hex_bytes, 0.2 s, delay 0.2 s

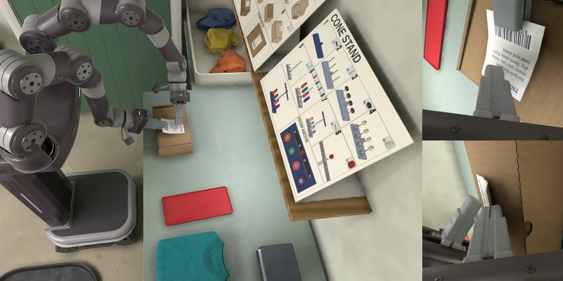R -127 986 714, 87 46 20, -45 89 -9, 0. L -58 984 733, 7 71 -70, -24 69 68, 0. Base. Camera 1075, 6 83 55, 100 -7 0

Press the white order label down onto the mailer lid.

7F87E97E87FF80A7FCD637FE818820800800800FF5800800800
